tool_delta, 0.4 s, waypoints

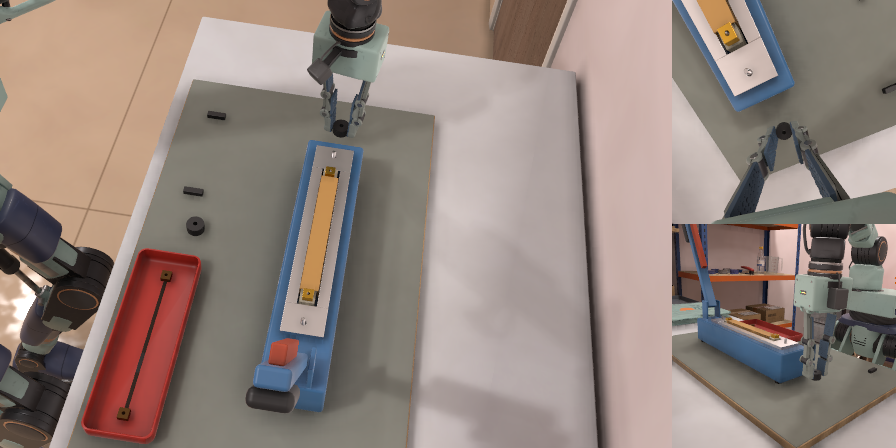R 75 912 839, 0 100 -1, -95 0 30, 25. Base. Camera 988, 6 82 57, 100 -7 0

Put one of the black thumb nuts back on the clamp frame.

R536499445500500419492 B500500500
